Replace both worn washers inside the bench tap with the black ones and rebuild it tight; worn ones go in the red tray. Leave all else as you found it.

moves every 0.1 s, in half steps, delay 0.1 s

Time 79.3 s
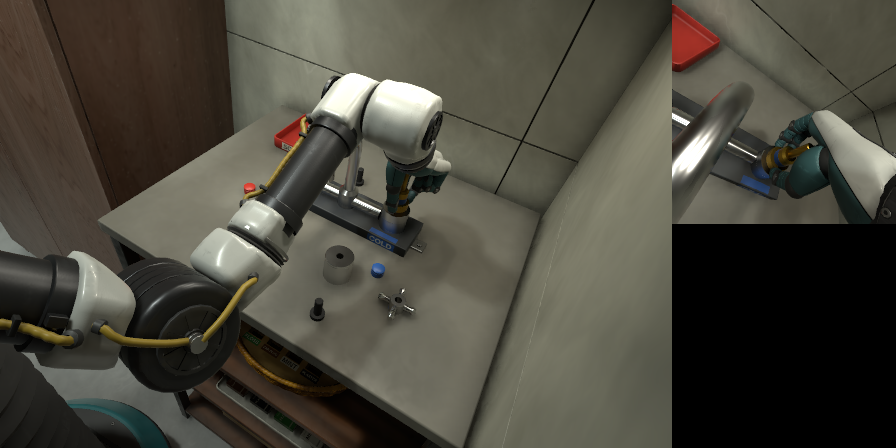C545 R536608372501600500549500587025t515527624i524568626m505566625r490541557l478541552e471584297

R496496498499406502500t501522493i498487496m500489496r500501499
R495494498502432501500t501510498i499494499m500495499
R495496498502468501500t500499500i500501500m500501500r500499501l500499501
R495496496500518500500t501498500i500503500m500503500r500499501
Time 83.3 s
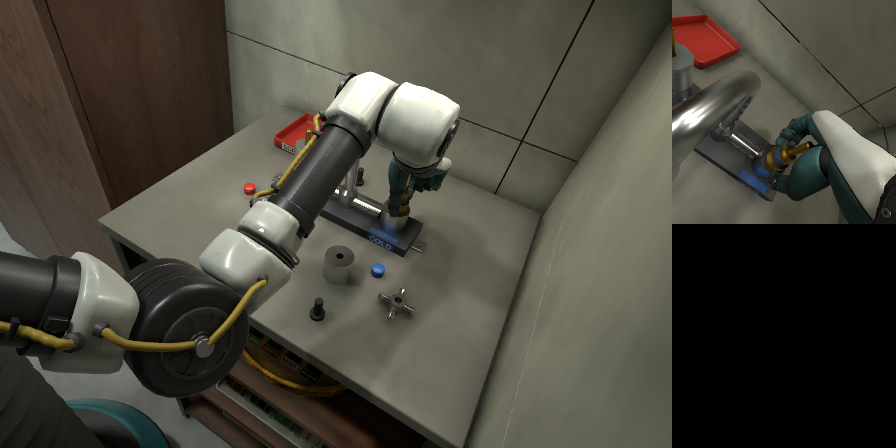C545 R536608372500600500551500586036t514522624i525573626m506573625r491541558l478541553e471584296

R497496503500598500500r500500501l500499501
R497496501500600500500r500500502
R497498501498600499500i499500500l500500502
R497496501498600499500r499500504l500500502
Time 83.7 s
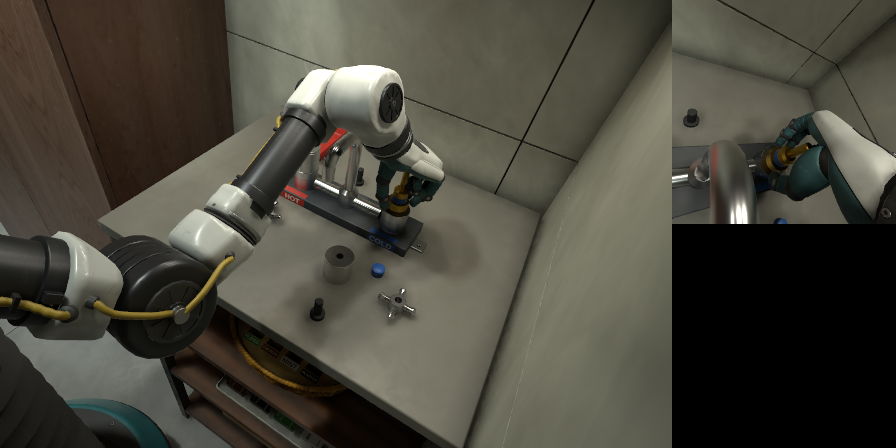C545 R536608372500600501594500534036t514522624i525573626m506572625r491541559l478540554e461587308

R496496500497600501500
R496496500497582501500t501505501i500493500m500495500r500499505l501499505
R496496500498548499500t501505501
R496496498500518500500t500505500i500493500m500495500
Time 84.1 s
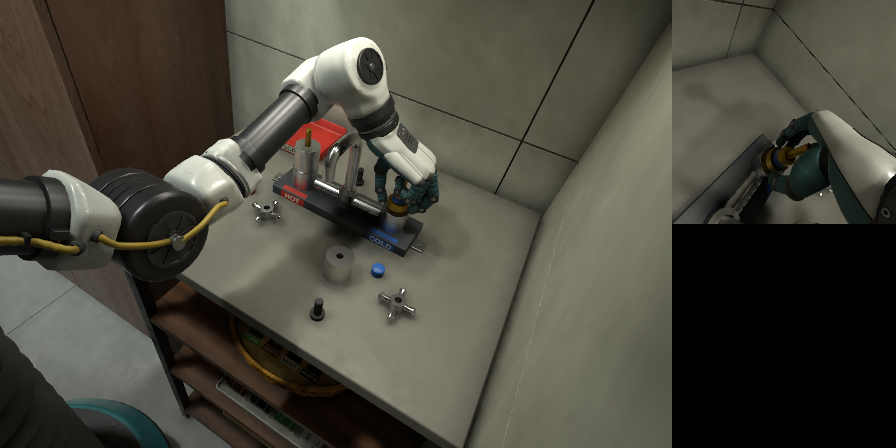C545 R536608372500600500595500468034t515522624i524571626m506571626r490541563l478540557e457579323

R496496498500504500500t500505499i499496499m500498499
Rt501516495i498491497m500493497r500501498l500500498
Rt502521494i498489497m500492497r500500497
Rt502520494i498489497m499491497l501500497
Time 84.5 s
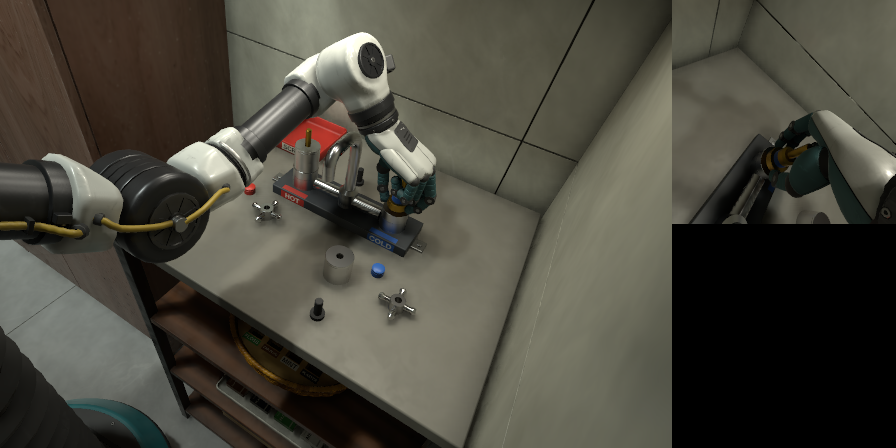C545 R536608372500600500592500461027t515525625i524567626m506567625r490540565l479539559e457577325

Rt502520494i498488497m499490497r500500497
Rt502521494i498487497r500500497l501501498
R497494497500484500500i498487496r500500497l500500498
R497494497500446500500t503522493i498486496m500490496r500500497l500500498
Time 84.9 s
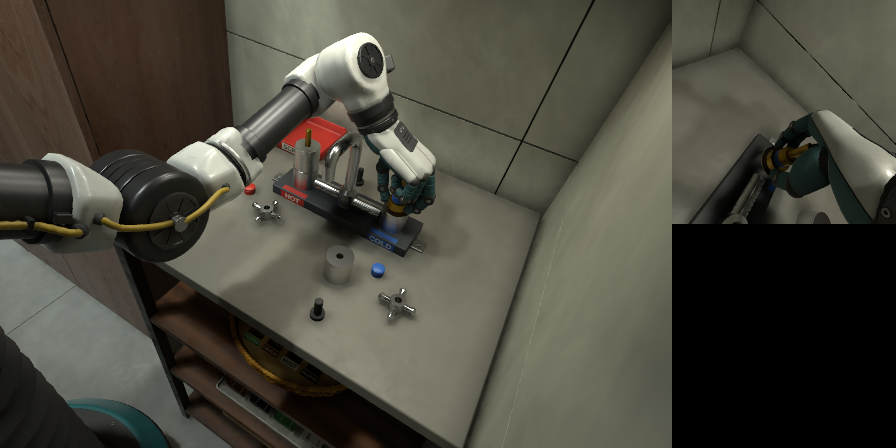C545 R536608372500600500592500461026t515526624i524567626m506567625r490540561l479540556e457577325

R497494497500416500500l500500498
R496494498500404500500t502525492i498486496m500490496r500501497l500501498
R496494498500400500500t501528490i498484495m500488495l500501498
R496494498500400500500l500501498
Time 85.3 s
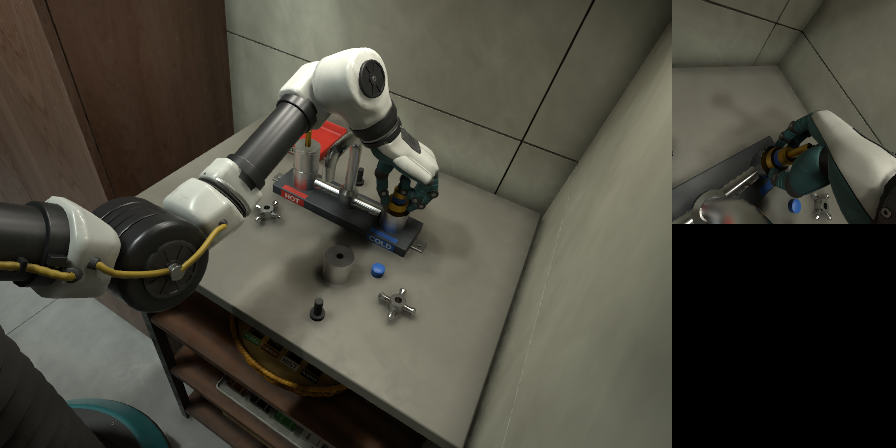C545 R536608372500600500600500509025t516526624i524567626m506566625r491540558l479540553e459586314

R496494498502400501500r499501499
R496494498502400501500t501526491l500501499
R496494498502402501500t501525492m500489496r499502499
R496494498500402500500t501523492i498485495
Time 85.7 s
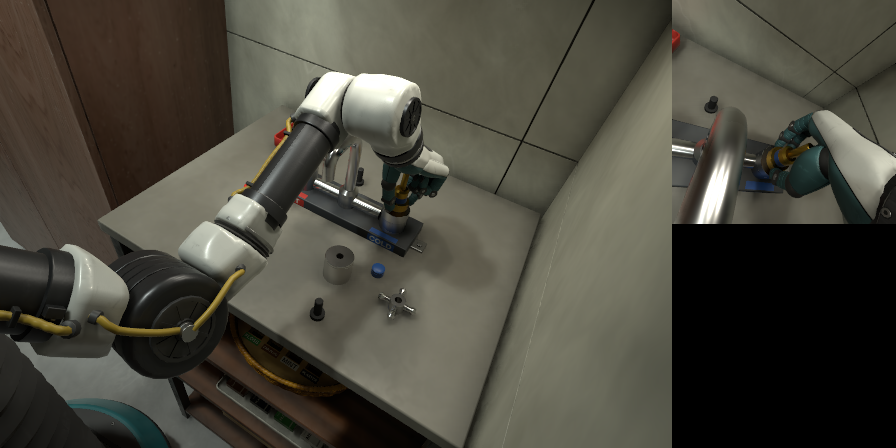C545 R536608372500600500570500571025t515527624i524567626m506567625r490541557l478541551e467586300

R496494498500402500500t501522493i498486496m500490496
R497494497501402503500t501520494i498487496
R497494497501416503500t501513497i498492498m500494498
R496494498502450501500t500502500i500499500m500499500
